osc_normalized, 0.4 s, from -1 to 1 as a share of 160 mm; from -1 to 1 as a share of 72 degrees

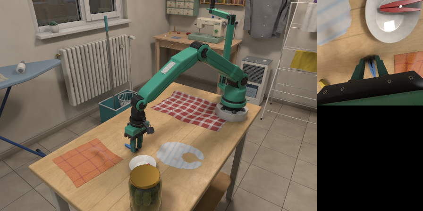R 556 241 20, 9 4 -99, 70 71 9, 31. Camera 584 1046 673, -14 -87 -48, -99 15 0

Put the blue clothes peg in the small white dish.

[0.001, 0.000, -0.008, 0.000, 0.000, 0.000, 0.74]
